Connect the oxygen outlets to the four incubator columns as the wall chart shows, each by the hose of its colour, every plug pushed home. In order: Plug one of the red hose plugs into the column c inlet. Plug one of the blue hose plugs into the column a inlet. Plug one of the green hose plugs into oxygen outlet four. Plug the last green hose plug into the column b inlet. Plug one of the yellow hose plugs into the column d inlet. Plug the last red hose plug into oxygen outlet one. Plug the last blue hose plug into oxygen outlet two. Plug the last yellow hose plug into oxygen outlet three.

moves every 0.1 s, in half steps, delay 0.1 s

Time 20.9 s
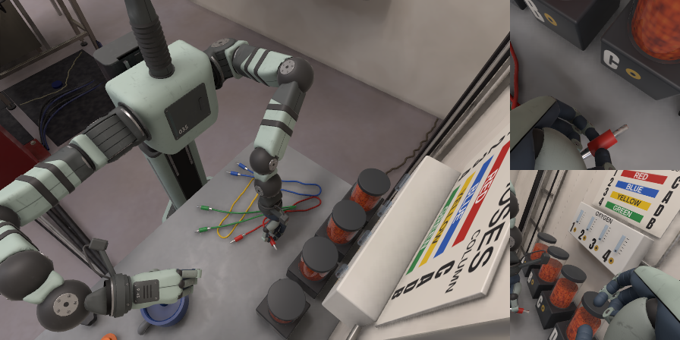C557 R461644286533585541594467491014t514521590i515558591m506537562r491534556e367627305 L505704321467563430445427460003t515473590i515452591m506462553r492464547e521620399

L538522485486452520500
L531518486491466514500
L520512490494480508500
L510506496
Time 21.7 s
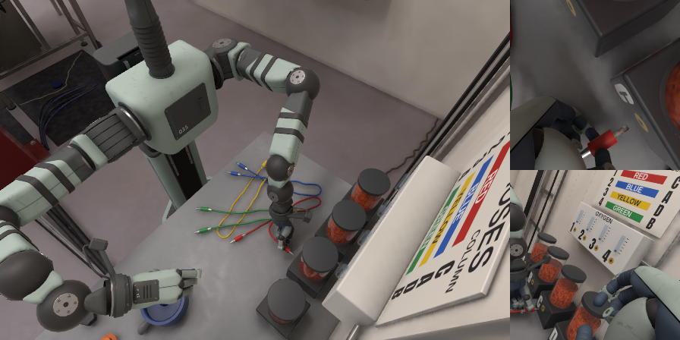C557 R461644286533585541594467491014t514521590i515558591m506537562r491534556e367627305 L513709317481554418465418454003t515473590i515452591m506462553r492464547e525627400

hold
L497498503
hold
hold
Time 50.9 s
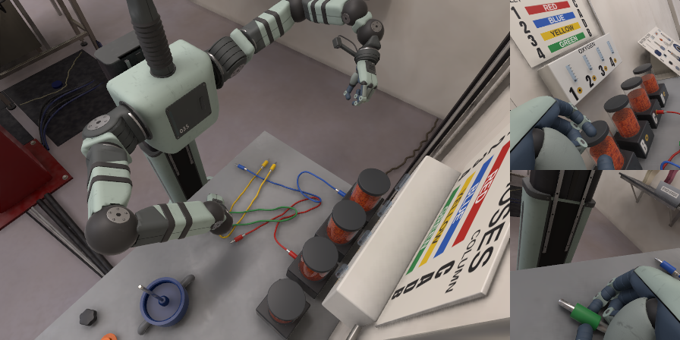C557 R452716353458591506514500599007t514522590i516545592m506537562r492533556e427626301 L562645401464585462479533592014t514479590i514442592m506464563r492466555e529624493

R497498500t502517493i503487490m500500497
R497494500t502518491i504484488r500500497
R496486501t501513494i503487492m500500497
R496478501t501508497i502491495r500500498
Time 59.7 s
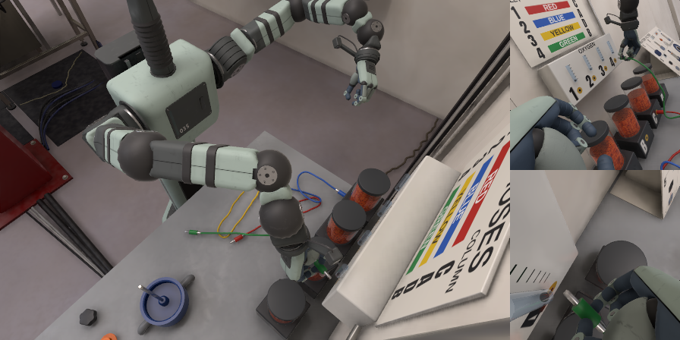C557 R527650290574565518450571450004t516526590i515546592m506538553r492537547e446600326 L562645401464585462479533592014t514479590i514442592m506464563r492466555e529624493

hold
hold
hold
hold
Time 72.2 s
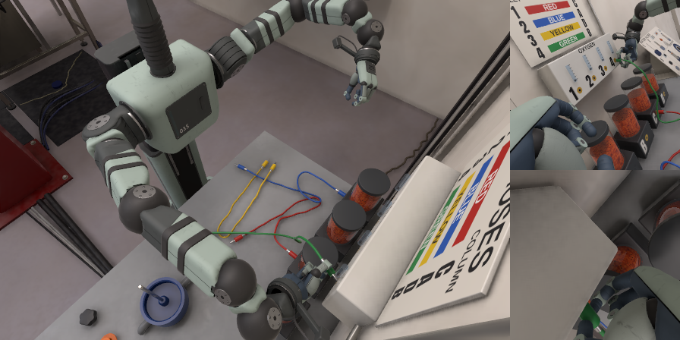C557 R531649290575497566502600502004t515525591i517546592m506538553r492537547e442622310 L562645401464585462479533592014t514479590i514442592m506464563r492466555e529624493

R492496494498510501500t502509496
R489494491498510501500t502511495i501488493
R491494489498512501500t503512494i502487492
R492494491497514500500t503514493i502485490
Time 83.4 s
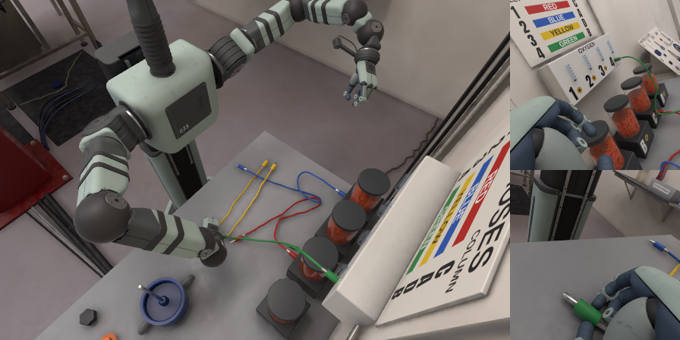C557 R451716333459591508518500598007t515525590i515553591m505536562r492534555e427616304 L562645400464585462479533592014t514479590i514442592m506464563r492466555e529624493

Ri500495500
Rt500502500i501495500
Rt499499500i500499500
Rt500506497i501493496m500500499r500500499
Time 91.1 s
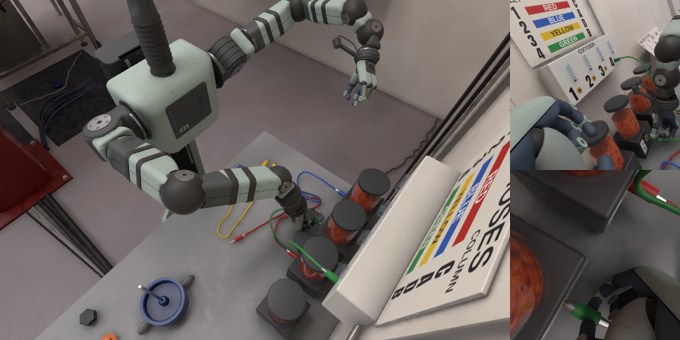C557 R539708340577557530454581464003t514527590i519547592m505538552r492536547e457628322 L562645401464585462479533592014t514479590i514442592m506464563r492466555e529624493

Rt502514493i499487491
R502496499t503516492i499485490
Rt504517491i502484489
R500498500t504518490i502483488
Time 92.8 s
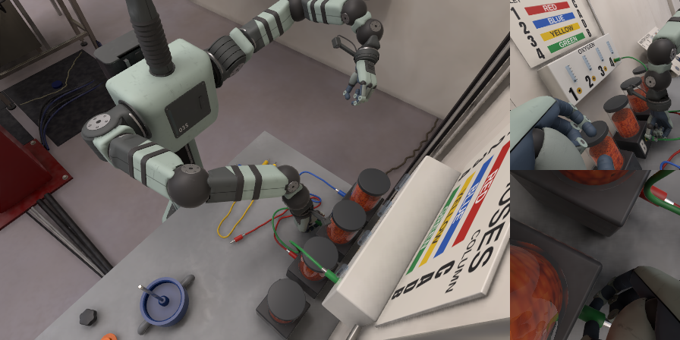C557 R542707338577558527450580468002t511528589i516548592m505538553r492536547e460629326 L562645401464585462479533592014t514479590i514442592m506464563r492466555e529623493

R498498501i501500500
Ri501500500
R496498501t500499500i500500499
Rt501497500i500502499
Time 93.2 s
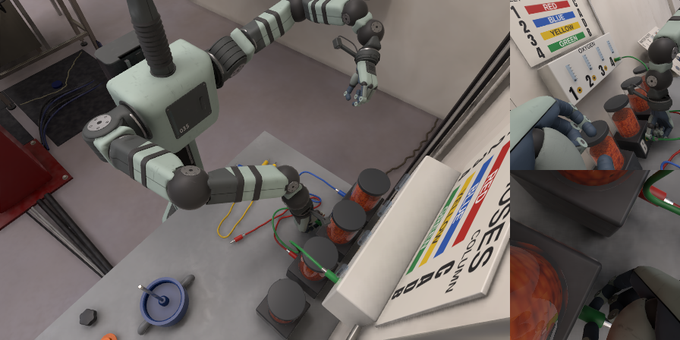C557 R542707338577558527450581468005t510527589i516550592m505538553r492536547e460629325 L562645400464585462479533592014t514479590i514442592m506464563r492466555e529624493

R494496500t501493500i499507499m500499502r500499502
R489492499t502491501i498510499m500499505r500499504
R482486497t503496501i499507500r500499504
R472478495t502500501i499502500m500500505r500499505
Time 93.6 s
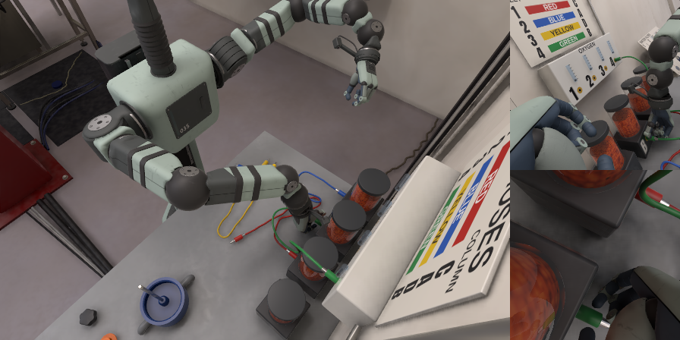C557 R540706338577558527450581468017t512519590i514559591m505537557r492535550e458627324 L562645401464585462479533592014t514479590i514442592m506464563r492466555e529624493

R465470493t502502500m500500505r500499504e476486476
R465468493r500499504
R471470494t501501500
R482478497
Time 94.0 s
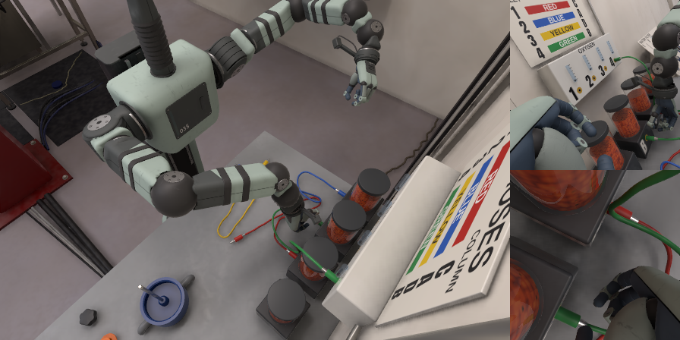C557 R534700336577558527450581469014t514521590i514558591m505537562r492534555e452624319 L562645400464585462479533592014t514479590i514442592m506464563r492466555e529624493

hold
hold
hold
R491496505498494501500t500498500i500502500
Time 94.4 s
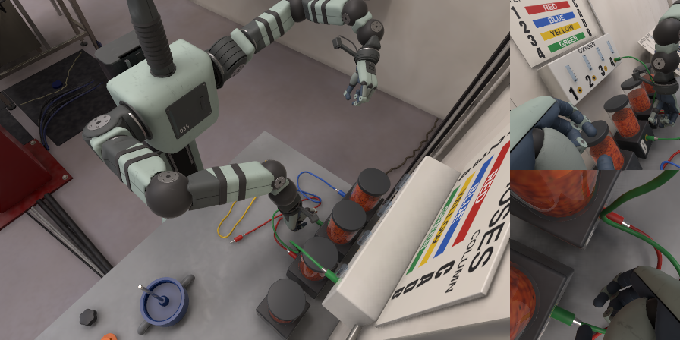C557 R533699336577558527450581469014t514521590i514558591m505537562r492534555e452623318 L562645401464585462479533592014t514479590i514442592m506464563r492466555e529624493

R481492514495486504500t499494500i499506500
R471486528488472508500t499491500i499509500
R463482540484460512500t499489501i499510501
R459480550478450514500t499489505i499510505
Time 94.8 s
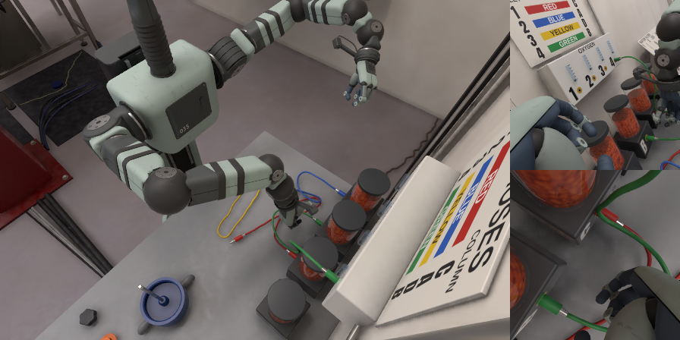C557 R528697342567565536453575454027t513512591i513567592m505537562r492534555e452618320 L562645400464585462479533592014t514479590i514442592m506464563r492466555e529624493

R458484555474444512500t499491507i499509507
R461488556471440509500
R465492554471440507500i500502502
R467496556470438502500
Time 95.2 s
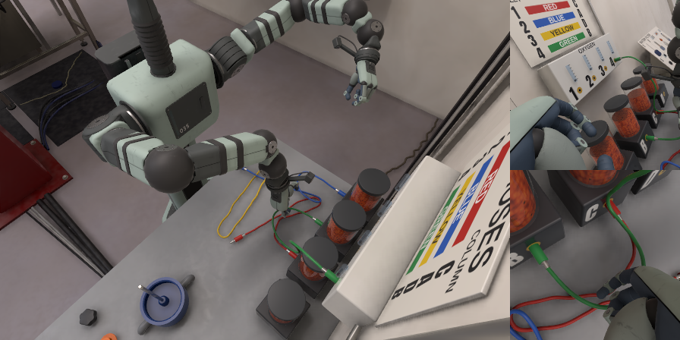C557 R520694354545577545474560424041t512503598i512576598m505537562r492534555e454610328 L562645401464585462479533592014t514479590i514442592m506464563r492466555e529624493

R468500557470438499500
R471504555472440495500
R474508555472440493500e515488535
R475510554474440488500
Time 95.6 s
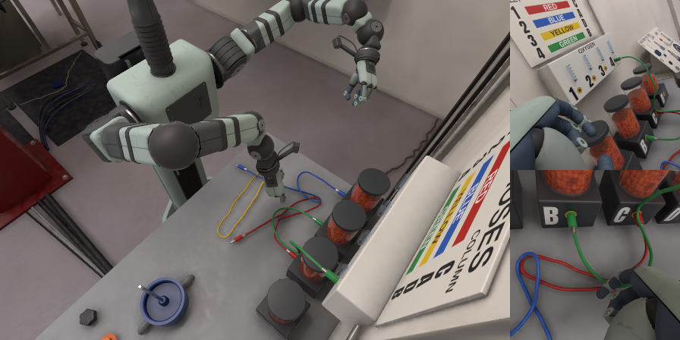C557 R514696366526586543514541410040t512503598i512576598m505537562r492534555e457605336 L562645401464585462479533592014t514479590i514442592m506464563r492466555e529624493

R475514551476440484500
R479516545479440482500
R480518544480440480500
R482520540483440478500
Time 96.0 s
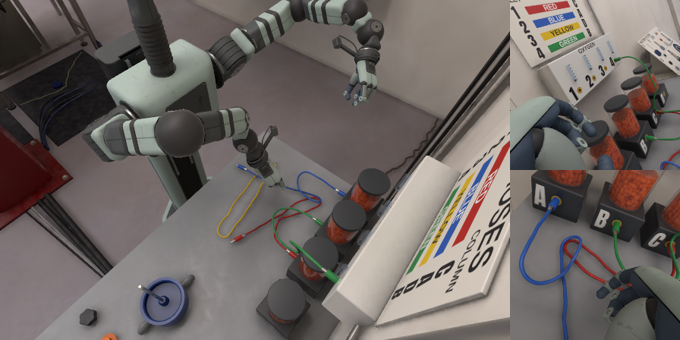C557 R510699376519591538557521421040t512503598i512576598m505537562r492534555e459604341 L562645401464585462479533592014t514479590i514442592m506464563r492466555e529624493

R485524534486442475500
R487528527490448477500
R487530522493456480500
R490528516495470486500
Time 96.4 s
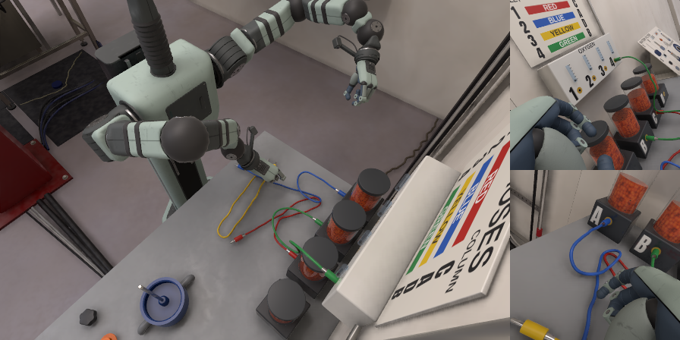C557 R508706383519591537585504447040t512503598i512576598m505537562r492534555e460609338 L562645400464585462479533592014t514479590i514442592m506464563r492466555e529624493

R494520511498482491500
R495510507
hold
R497500500
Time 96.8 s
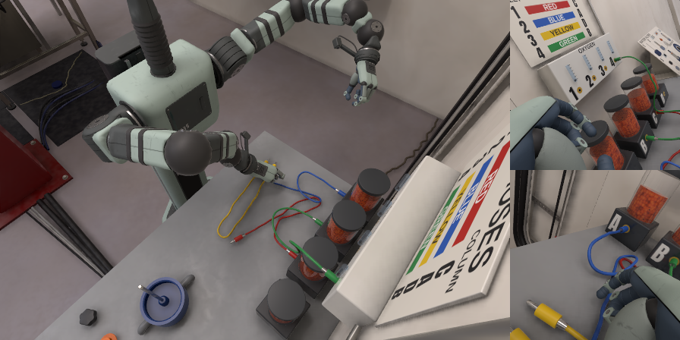C557 R507709384519591538589500455040t512503598i512576598m505537562r492534555e461612336 L562645401464585462479533592014t514479590i514442592m506464563r492466555e529624493

hold
R499498498500500500500
R503500503
R507502508
R513508512500502500500
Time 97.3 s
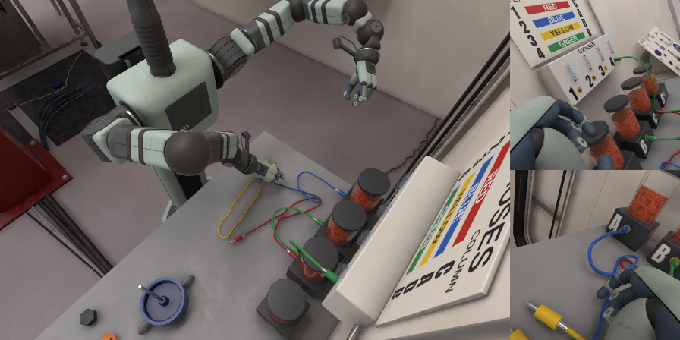C557 R508709384519591538589500455040t512503598i512576598m505537562r492534555e462613336 L562645400464585462479533592014t514479590i514442592m506464563r492466555e529624493

R520512517
R521516518500502500500
R519518518500502500500
R512518514500502500500
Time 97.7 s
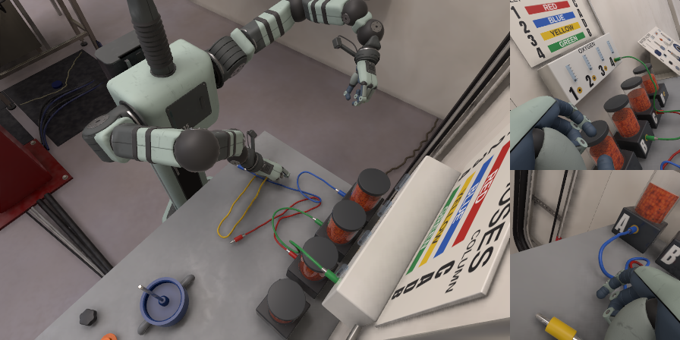C557 R513712388520591537588500453040t512503598i512576598m505537562r492534555e465617341 L562645401464585462479533592014t514479590i514442592m506464563r492466555e529624493

R507514508
R501510504
R497508503
hold
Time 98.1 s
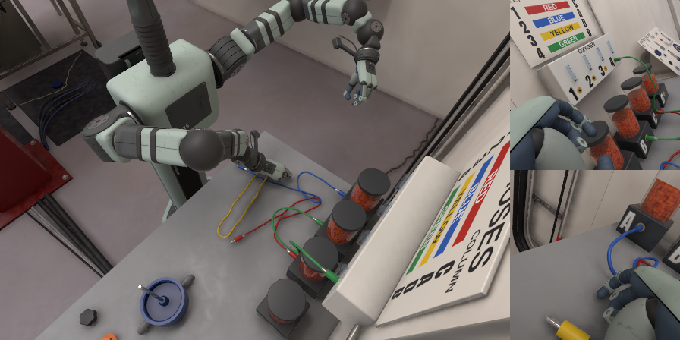C557 R514714389520590538588500453040t513503597i512576598m505537562r492534555e466618342 L562645400464585462479533592014t514479590i514442592m506464563r492466555e529624493

hold
Rt500499500
hold
Rt499500499i500499499
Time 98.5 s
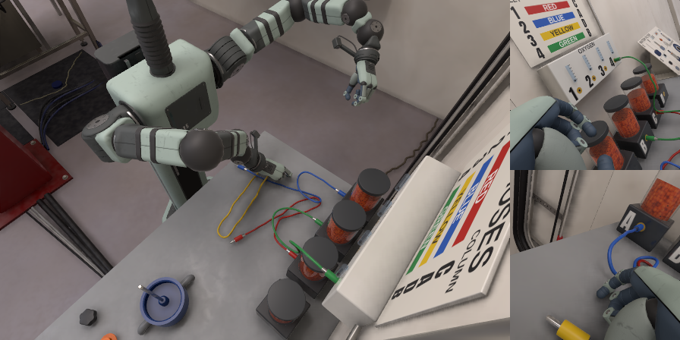C557 R514714389520591538588500453041t513503597i512576598m505537562r492534555e466618342 L562645400464585462479533592014t514479590i514442592m506464563r492466555e529624493

Rt499504495i500496495
R497508500t499505494i500494494
Rt499505495i500495495
R497502500t500505498i500495498
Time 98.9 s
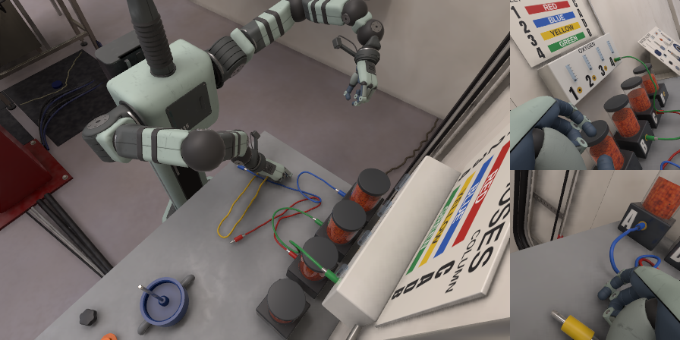C557 R514716389520591537588500453033t513508591i513570592m505537562r492534555e467619342 L562645401464585462479533592014t514479590i514442592m506464563r492466555e529624493

Rt501506499i501495499
Ri501495500
Rt501504500i501495500
Rt500504500i500495500
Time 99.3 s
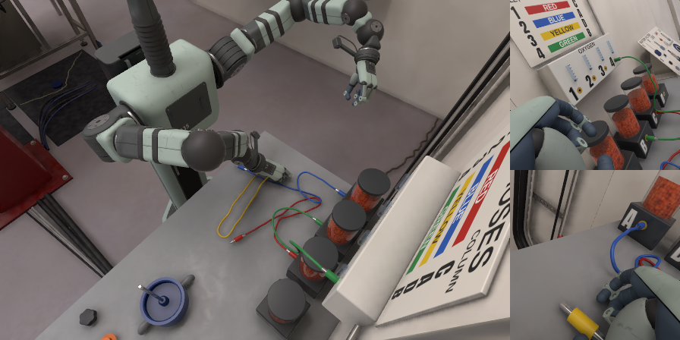C557 R514716390520591537588500453024t513514591i514564591m505537562r492534555e467619342 L562645401464585462479533592014t514479590i514442592m506464563r492466555e529624493

Ri500495500
Ri500495500
Rt501502500i501495500
Rt501502500i501495500
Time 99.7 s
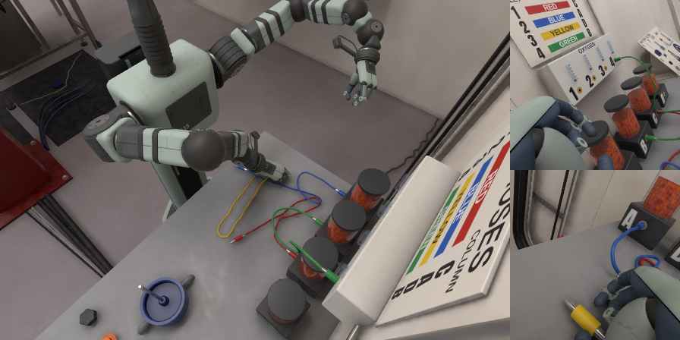C557 R514716390520591537588500453018t513517591i514558591m505537562r492534555e467619342 L562645401464585462479533592014t514479590i514442592m506464563r492466555e529624493

Rt501504500i501495500
Rt500504500i500495500
Rt500504500i500495500
Rt500504500i500495500
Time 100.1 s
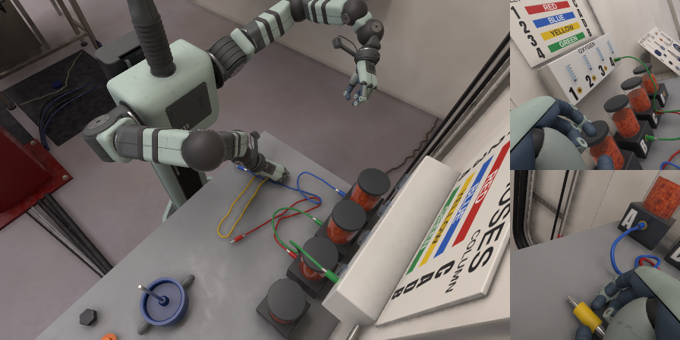C557 R514716390520591537588500453011t514521591i515552592m505537562r492534555e467619342 L562645401464585462479533592014t514479590i514442592m506464563r492466555e529624493

Rt500504500i500495500
Rt500504500i500495500
Rt500501499i500499499
Rt501507496i502493495m500500499r500500498
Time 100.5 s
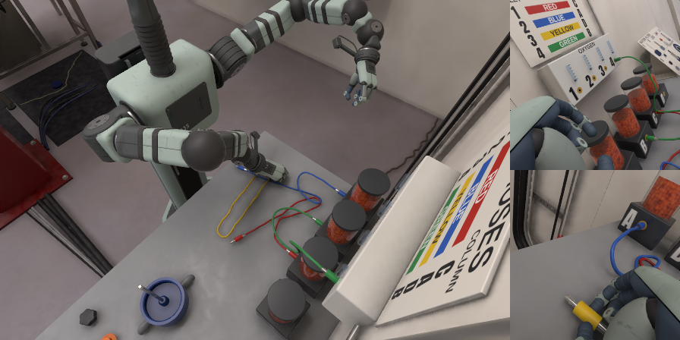C557 R514716390520591537588500453006t514524591i515548592m505537562r492534555e467619342 L562645401464585462479533592014t514479590i514442592m506464563r492466555e529624493

Rt502513493i503488491m500500497
Rt502516492i503486490r500500497
R497498500i503486491m500500497
R497494500t502515493i503485491m500500497r500500498
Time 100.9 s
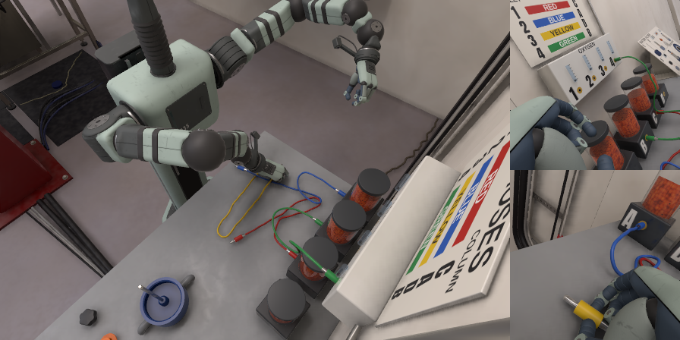C557 R514716390520591537588500453003t515527589i516547590m505537559r492534553e467619342 L562645401464585462479533592014t514479590i514442592m506464563r492466555e529624493

R497486500r500500498e496496493
R497480500t502515493m500500497r500500498
R497474500r500500498
R497470500
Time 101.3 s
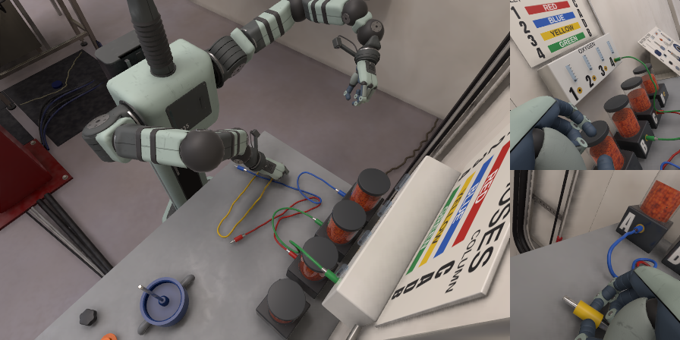C557 R514712389520591537588500453003t514527590i516547591m505537555r492534550e466617341 L562645400464585462479533592014t514479590i514442592m506464563r492466555e529624493

R497478500i503484490m500500498r500500498
hold
hold
R496494495503506503500m500501499r500501499
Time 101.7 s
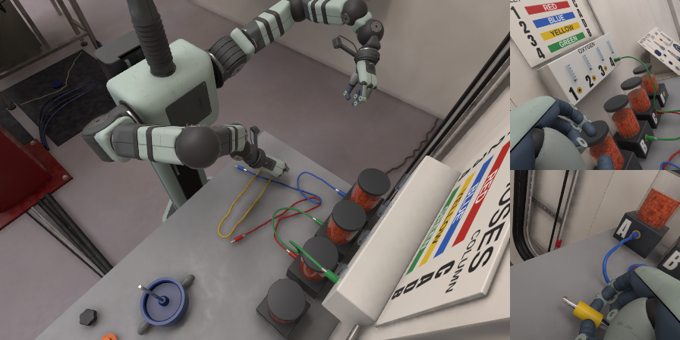C557 R514709389520591537588500453003t514527590i516547591m505537553r492534548e465615341 L562645401464585462479533592014t514479590i514442592m506464563r492466555e529624493

R494488487504516507500
R488482474508528512500
R481480461512540516500
R474478440516550521500r500501499
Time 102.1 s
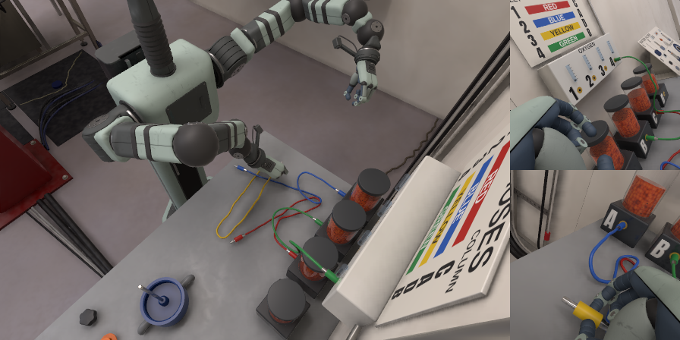C557 R512706384520590539577510437003t514527590i516547591m505538553r492535548e463612340 L562645401464585462479533592014t514479590i514442592m506464563r492466555e529624493

R470478423520558523500
R465482408523560520500
R461486401524558519500e447496427
R460490394524556516500e436502418
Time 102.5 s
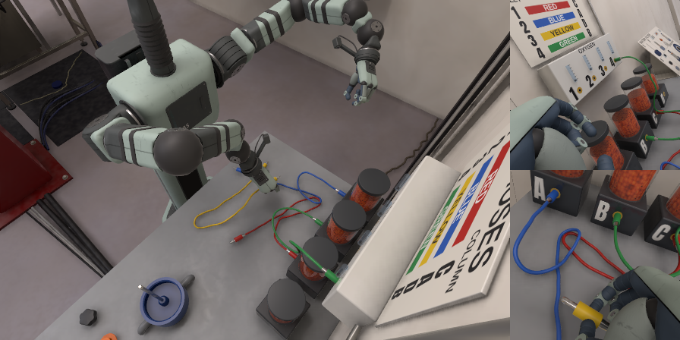C557 R506702366524586544542532415003t514527590i516547592m505538553r492536547e454608329 L562645401464585462479533592014t514479590i514442592m506464563r492466555e529624493

R460492391525554513500e426506419
R460496388525552510500
R462498390526552509500
R465500390528552505500
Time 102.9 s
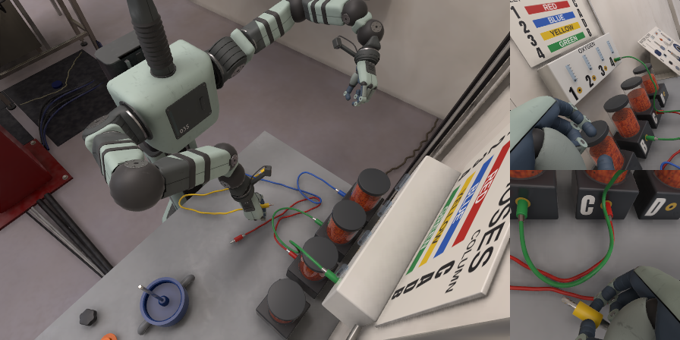C557 R498701343536580548504551414003t514527590i516547592m505538553r492536547e437610312 L562645400464585462479533592014t514479590i514442592m506464563r492466555e529624493

R466504389527550500500
R469508389526552499500
R473508391529554496500
R480512392529554493500
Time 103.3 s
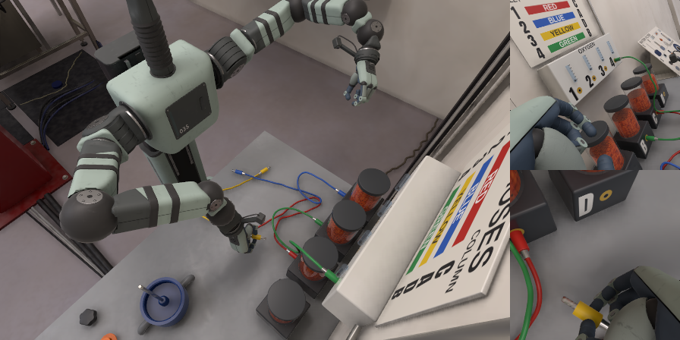C557 R492702319555569546473567431003t514527590i516547591m505538553r492536547e418616301 L562645400464585462479533592014t514479590i514442592m506464563r492466555e529624493

R487518397527554492500e442546474
R497520409523548490500
R505522424518538490500
R508518445512526492500
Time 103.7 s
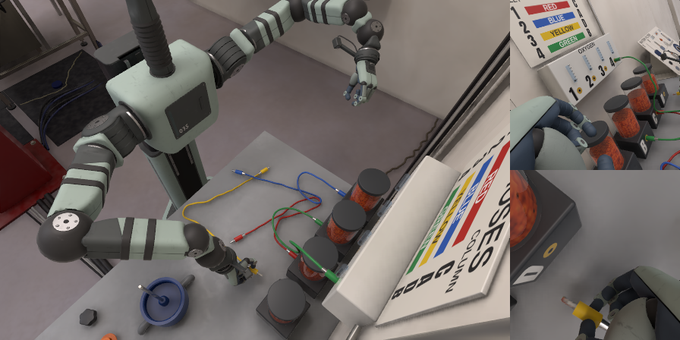C557 R492707299574558535459580456003t514527590i516547591m505538553r492536547e409624297 L562645400464585462479533592014t514479590i514442592m506464563r492466555e529624493

R506512468507516496500
R504504486
hold
R498498501499500498500
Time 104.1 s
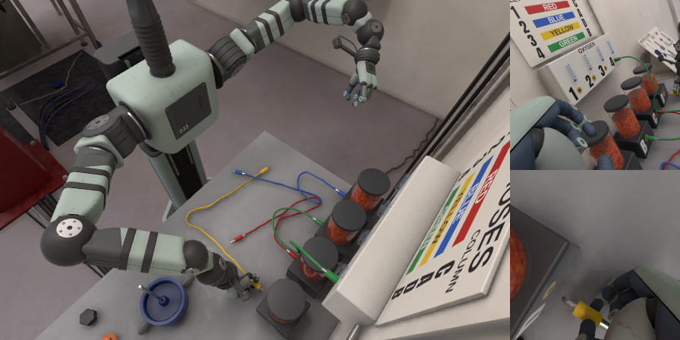C557 R493708294577555532457582462003t514527590i516547591m505538553r492536547e409626297 L562645400464585462479533592014t514479590i514442592m506464563r492466555e529624493

hold
hold
hold
hold
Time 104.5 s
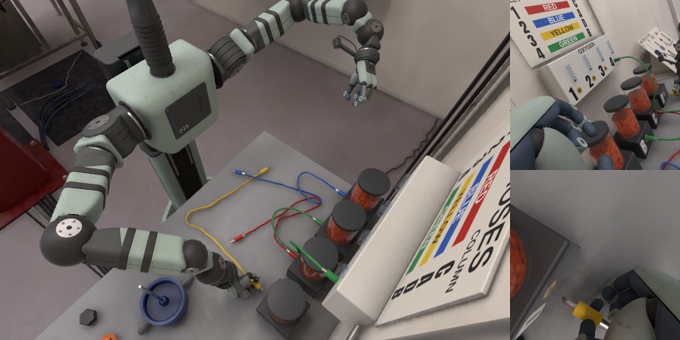C557 R493708294577555531457582461003t514527590i516547591m505538553r492536547e409626297 L562645400464585462479533592014t514479590i514442592m506464563r492466555e529624493

hold
hold
R499498498
R502498496
R502496493
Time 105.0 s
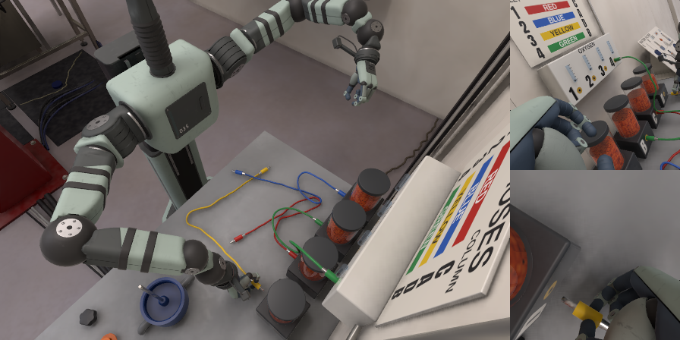C557 R493708294577555531457582461003t514527590i516547591m505538553r492536547e409626297 L562645400464585462479533592014t514479590i514442592m506464563r492466555e529624493

R503496492
R503496492t504515493i504484489
R505496493
R505498493
